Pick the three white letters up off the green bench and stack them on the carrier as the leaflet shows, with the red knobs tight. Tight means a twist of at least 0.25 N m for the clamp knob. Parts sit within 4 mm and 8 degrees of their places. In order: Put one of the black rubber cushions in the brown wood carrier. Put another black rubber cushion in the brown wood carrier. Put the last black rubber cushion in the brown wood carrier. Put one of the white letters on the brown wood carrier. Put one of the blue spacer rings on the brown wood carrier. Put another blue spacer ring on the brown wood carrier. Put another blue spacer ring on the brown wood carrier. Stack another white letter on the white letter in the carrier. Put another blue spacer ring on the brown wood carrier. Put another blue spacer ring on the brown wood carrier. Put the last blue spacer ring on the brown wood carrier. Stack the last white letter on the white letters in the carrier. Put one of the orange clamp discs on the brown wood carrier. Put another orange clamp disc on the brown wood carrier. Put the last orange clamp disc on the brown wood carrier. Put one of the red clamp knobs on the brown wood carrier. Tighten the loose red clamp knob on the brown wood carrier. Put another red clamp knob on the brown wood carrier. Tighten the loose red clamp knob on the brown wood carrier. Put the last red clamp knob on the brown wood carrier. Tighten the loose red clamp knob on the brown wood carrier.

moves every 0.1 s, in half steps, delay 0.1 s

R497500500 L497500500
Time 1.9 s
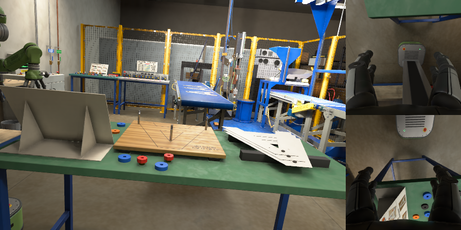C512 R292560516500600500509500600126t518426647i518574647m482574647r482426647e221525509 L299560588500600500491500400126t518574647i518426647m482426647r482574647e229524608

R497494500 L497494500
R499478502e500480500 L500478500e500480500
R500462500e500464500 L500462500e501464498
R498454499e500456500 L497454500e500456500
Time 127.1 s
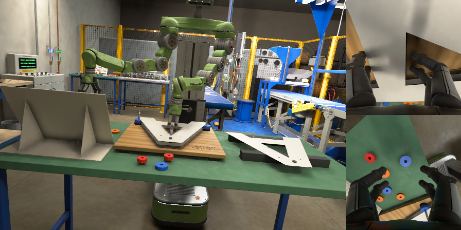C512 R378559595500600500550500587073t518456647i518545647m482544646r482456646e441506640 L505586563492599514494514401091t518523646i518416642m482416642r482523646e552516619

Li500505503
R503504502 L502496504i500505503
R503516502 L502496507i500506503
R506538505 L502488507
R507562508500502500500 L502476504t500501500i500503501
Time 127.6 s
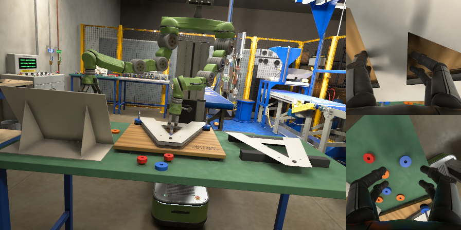C512 R378562595500600500550500587073t518456647i518545647m482544646r482456646e441507640 L505585564492599514494514401088t518523646i518419644m482416642r482523646e552516619

R508580509500504500500 L507462503i500499499
R508584509 L517446504i500496498
R508572509 L540440504498500499500t500500501
R505546507500502503500 L569448506498500499500t500499500
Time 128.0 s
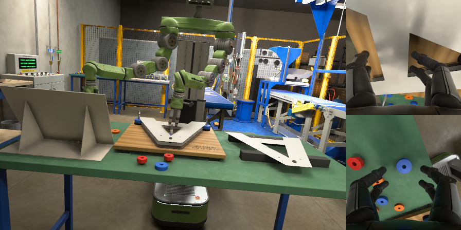C512 R379580596501600500551499586073t518456647i518545647m482544646r482456646e442513641 L507576564491599513494513401090t518524646i518419643m482416642r482523646e554517621

R503524505 L593458508498500499500t500499500
L606460508498500499500
L609464508498500496500
L609468508498498496500
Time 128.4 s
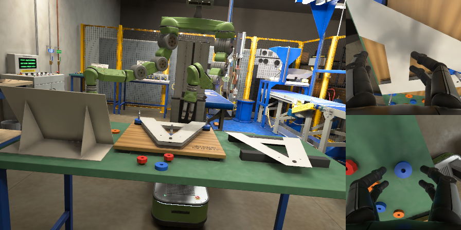C512 R379585597500600501552500585073t518456647i518545647m482544646r482456646e443516641 L527567565492599510495510401090t518523646i518417643m482416642r482523646e563522626

R502498501 L609472508498500496500
L611478509498500496500
L612484510
L615488510498500496500
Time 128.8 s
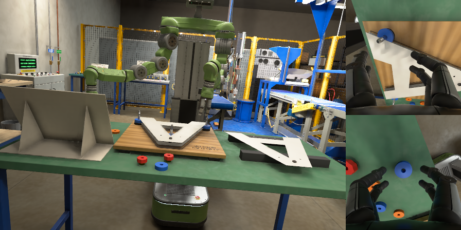C512 R379585597500600500552500585073t518456647i518545647m482544646r482456646e442516641 L550561567493599508495507400090t518523646i518417643m482416642r482523646e574522632

L616492508498500496500
L615494510498500496500
L615494510498498496500
L615492510497498495500
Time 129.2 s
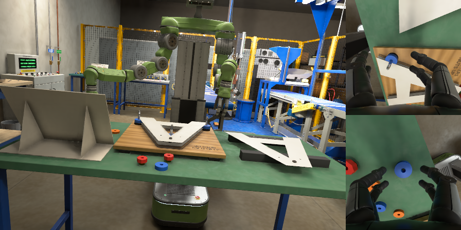C512 R379585597500600500552500585073t518456647i518545647m482544646r482456646e442516641 L574560569495600506496505400090t518523646i518417643m482416642r482523646e583520638

L616492508
L615494510498500496500
L615494510498500496500
L613494509497500495500
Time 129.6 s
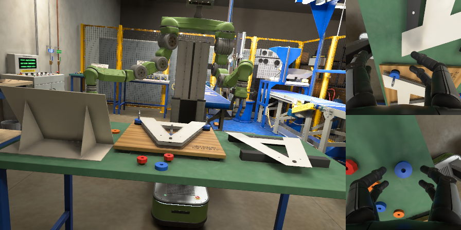C512 R379585597500600500552500585073t518456647i518545647m482544646r482456646e442516641 L598558571497600504497503400090t518523646i518417643m482416642r482523646e590519641

L613494509
L613494509495498496500
L609494508
L598496509497500498500
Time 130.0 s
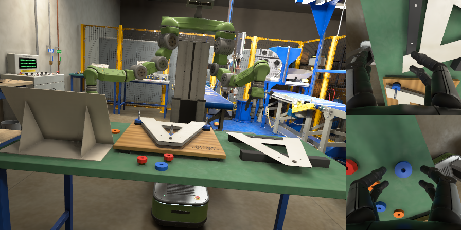C512 R379585597500600500552500585073t518456647i518545647m482544646r482456646e442516641 L625557572498600501498501400090t518523646i518417643m482416642r482523646e599517640

L578504508
L549512506
L523514503500500497500
hold
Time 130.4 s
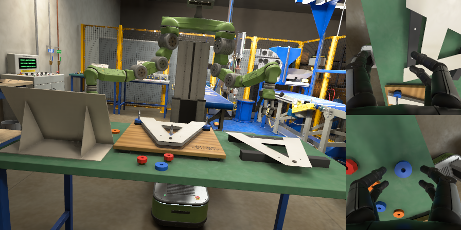C512 R379584597500600500552500585073t518456647i518545647m482544646r482456646e442516641 L636558573499600500497500400090t518523646i518417643m482416642r482523646e603517639

L500502503
hold
hold
hold
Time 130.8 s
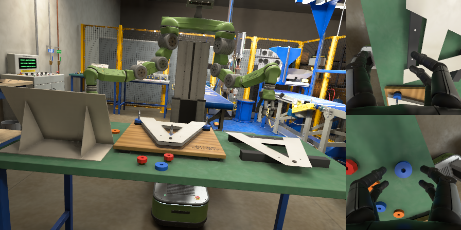C512 R379585597500600500552500585073t518456647i518545647m482544646r482456646e442516641 L637559573500600500497500400090t518523646i518417643m482416642r482523646e603517639

hold
R504496501
hold
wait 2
R500508503t500505500i500495500m500494501r500506501
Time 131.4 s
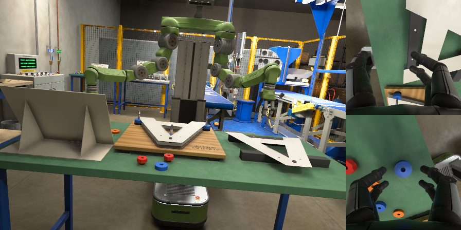C512 R380584597500600500552500585073t518456647i518545647m482544646r482456646e443516641 L637559573500600500497500400090t518523646i518417643m482416642r482523646e603517639

R500520503t500511500i500489500m500488501r500511501
R502536501t500512500i500488500m500488500r500512500
R502546501t500512500i500488500m500488500r500512500
R502540501t500512500i500488500m500488500r500512500
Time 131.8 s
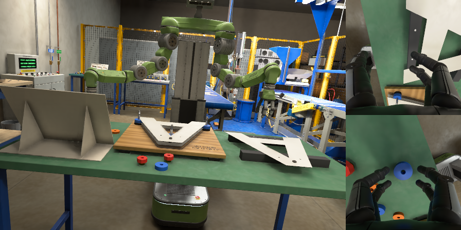C512 R379589597500600501552500585055t518465647i518536647m482535647r482464647e442517641 L637559573500600500497500400090t518523646i518417643m482416642r482523646e603517639

R500528503t500503499i500495499m500495499r500505499
R500512503t500508498i500488497m500488497r500512497
Rt500501500i500496500m500500499r500503500
R503498502t500505499i500494499m500494499r500506499
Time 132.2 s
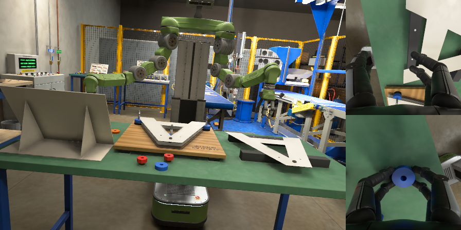C512 R379596597500600501552500585036t518474646i518526646m482526646r482475646e441518640 L637559573500600500497500400090t518523646i518417643m482416642r482523646e603517639

Rt500509498i500489497m500489497r500511497
Rt500513496i500483494m500482495r500517494
hold
Ri500483495m500483495r500516495
Rr500516495
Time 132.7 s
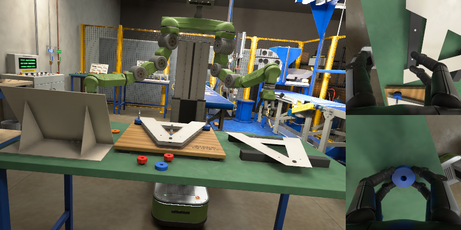C512 R379596597500600500552500585031t518477646i518523646m482523646r482477646e442518640 L637559573500600500497500400090t518523646i518417643m482416642r482523646e603517639

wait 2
R502486501
R502472501
R506452502
R516438500i500485495m500485495
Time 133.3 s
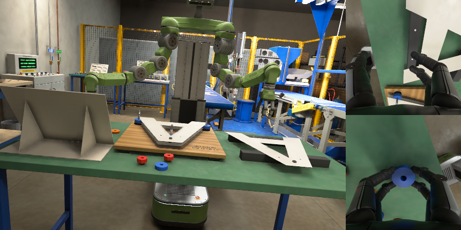C512 R379593597500600500552500585031t518477646i518523646m482523646r482477646e442518641 L637559573500600500497500400090t518523646i518417643m482416642r482523646e603517639

R539440496
R567454492
R588460489
R598462486500500497500
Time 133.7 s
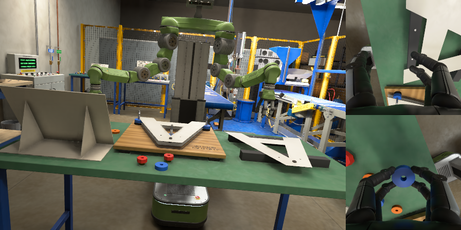C512 R387582596499600500552501585031t518477646i518523646m482523646r482477646e449519643 L637559573500600500497500400090t518523646i518417643m482416642r482523646e603517639

R601462486
R601462486
R599464485
R601466486
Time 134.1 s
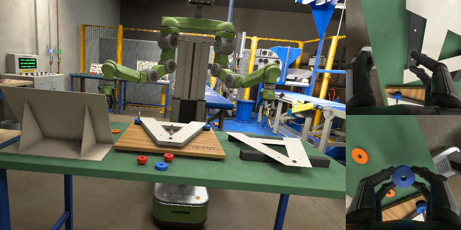C512 R408573593499600499552501585031t518477646i518523646m482523646r482477646e462522648 L637559573500600500497500400090t518523646i518417643m482416642r482523646e603517639

R601466486
R602466484
R602470484
R602476484
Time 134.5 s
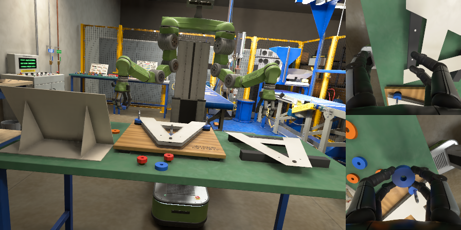C512 R430566589499600499552501585031t518477646i518523646m482523646r482477646e473522652 L637559573500600500497500400090t518523646i518417643m482416642r482523646e603517639

R597482485
R584490488m500485496r500515496
R559502493
R535512497
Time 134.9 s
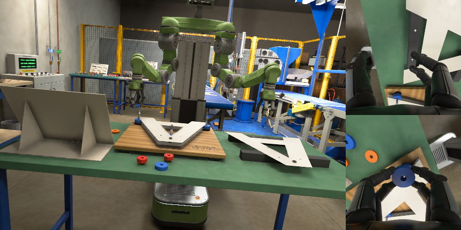C512 R450562586499600500552501585031t518477646i518523646m482523646r482477646e479521654 L637559573500600500497500400090t518523646i518417643m482416642r482523646e603517639

hold
R502502501
Rt500510497i500486496m500486496r500514496
Ri501487496m501487496
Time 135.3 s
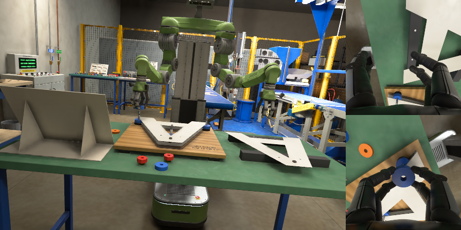C512 R455564585500600500552500585031t518477646i518523646m482523646r482477646e481522655 L637559573500600500497500400090t518523646i518417643m482416642r482523646e603517639

Rt500509497r501513496
hold
hold
R499500502
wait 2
R499510502
R499524502
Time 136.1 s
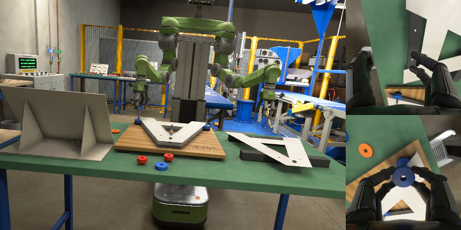C512 R455564585500600500552500585031t519477646i518523646m482523646r482477646e481522655 L637559573500600500497500400090t518523646i518417643m482416642r482523646e603517639

R499532502
R500536503
R500540503
R500544503
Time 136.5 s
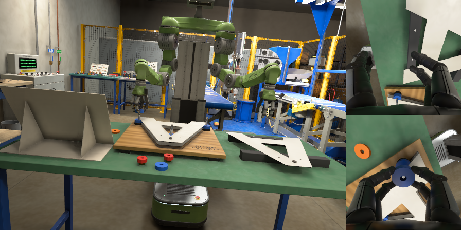C512 R454570585500600500552500585031t519477646i518523646m482523646r482477646e481526656 L637559573500600500497500400090t518523646i518417643m482416642r482523646e603517639

R500540503
R499532502
R499516502
hold
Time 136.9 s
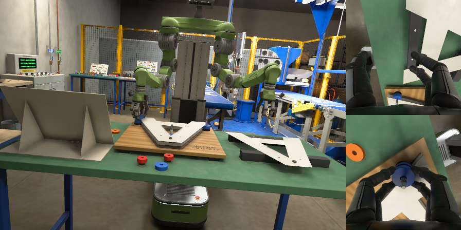C512 R454579585500600500552500585031t519477646i518523646m482523646r482477646e481529656 L637559573500600500497500400090t518523646i518417643m482416642r482523646e603517639

R500500503
Ri501487496m501487496r501514495
Rt500507498i501490497m501490497r501510497
R500502503t500502499i500497499m500497499r500504499
Rt500499500i500501500m500501500r500499500
Rt500499500i500501500m500501500r500499500
R499498502t500498500i500502500m500502500r500498500
R499490502t500498500i500503500m500502500r500498500
